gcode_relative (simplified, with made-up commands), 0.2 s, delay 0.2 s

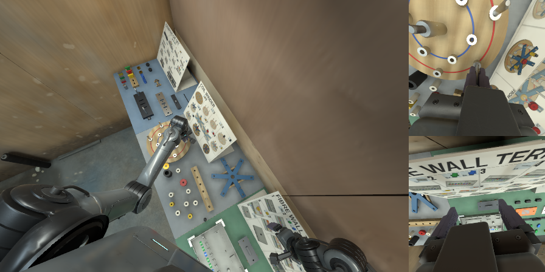R 221 -325 227, 0 0 -100, -50 -87 0, 94. L 443 295 103, 0 0 -100, 89 -46 0, 9. Base. Head 29 68. Camera 210 28 969, 33 18 -93, 48 -88 0

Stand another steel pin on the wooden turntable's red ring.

T2 G91 G1 X0.0 Y0.0 Z-1.1 A0.0 B0.0 C0.0 S0.1
